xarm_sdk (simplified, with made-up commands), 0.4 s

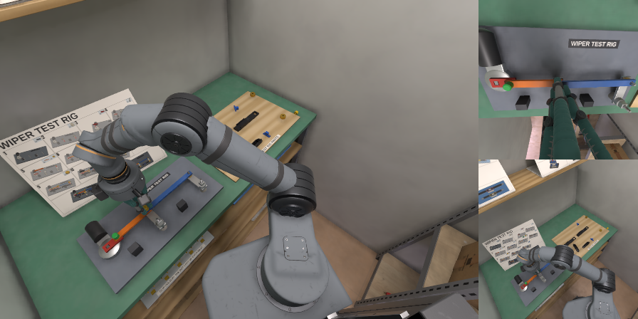R 407 329 75, 0 0 -100, 96 -28 0, 16. Camera 9 142 733, 57 -21 -79, -35 -94 0
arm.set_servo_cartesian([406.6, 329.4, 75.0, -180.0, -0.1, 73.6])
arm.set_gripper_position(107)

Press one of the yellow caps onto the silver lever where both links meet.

arm.set_servo_cartesian([406.6, 329.4, 72.0, -180.0, -0.1, 73.6])
arm.set_gripper_position(209)
